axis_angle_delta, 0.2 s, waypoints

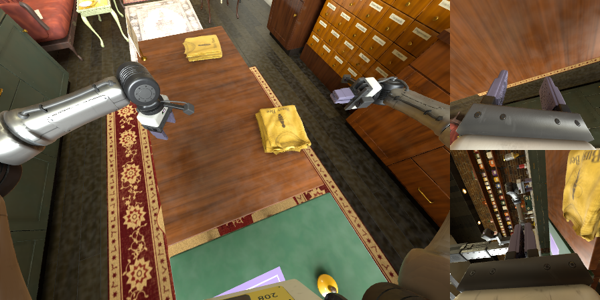R 536 -455 191, 4 100 0, 0 0 -100, 4. L 541 136 150, 0 0 -100, -92 38 0, 60. Base. Head -10 64. Camera 221 -11 569, 43 -8 -90, -17 -98 0

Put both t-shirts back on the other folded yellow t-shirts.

right position: 0.0 0.1 -1.6; gripper: 4.4
left position: 0.0 0.0 0.0
base: 0.0 0.0 0.0
head: -0.2 -0.1
